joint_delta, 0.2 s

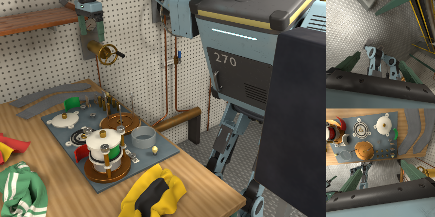R joints 15 116 18 106 118 -91 22, 392 -455 1151, 0 0 -100, 0 -100 0, 110. L joints -25 8 3 137 -156 84 -155, 153 222 708, 8 -29 -95, 37 -88 30, 110. Torso joints 448. Base. Camera 976 542 1487, -59 -63 -51, -72 69 -3

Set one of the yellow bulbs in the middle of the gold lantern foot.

R543492453508491503489500 B500500500
